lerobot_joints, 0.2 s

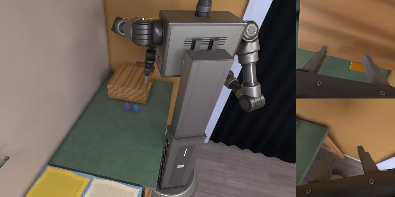R joints -33 14 -3 133 -13 -54 16, 341 -249 187, 68 13 -72, 20 -98 2, 50. L joints 77 18 -118 112 -70 -24 -105, 383 168 164, 2 9 -100, 95 -32 -1, 76. Torso joints 941. Base. Camera -757 387 969, 74 -16 -65, -16 -99 6
{"right_j1.pos": -32.6, "right_j2.pos": 13.9, "right_j3.pos": -2.9, "right_j4.pos": 133.4, "right_j5.pos": -13.1, "right_j6.pos": -54.1, "right_j7.pos": 16.0, "right_grip.pos": 45, "left_j1.pos": 76.7, "left_j2.pos": 17.9, "left_j3.pos": -117.9, "left_j4.pos": 111.6, "left_j5.pos": -69.6, "left_j6.pos": -24.4, "left_j7.pos": -104.8, "left_grip.pos": 69, "t1.pos": 941.4, "forward.pos": 0.0, "left.pos": 0.0, "turn_left.pos": 0.0}

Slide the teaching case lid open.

{"right_j1.pos": -32.6, "right_j2.pos": 13.9, "right_j3.pos": -2.9, "right_j4.pos": 133.4, "right_j5.pos": -13.1, "right_j6.pos": -54.1, "right_j7.pos": 16.0, "right_grip.pos": 45, "left_j1.pos": 76.8, "left_j2.pos": 14.3, "left_j3.pos": -116.7, "left_j4.pos": 106.7, "left_j5.pos": -69.6, "left_j6.pos": -22.4, "left_j7.pos": -106.9, "left_grip.pos": 69, "t1.pos": 941.4, "forward.pos": 0.1, "left.pos": 0.0, "turn_left.pos": 0.0}
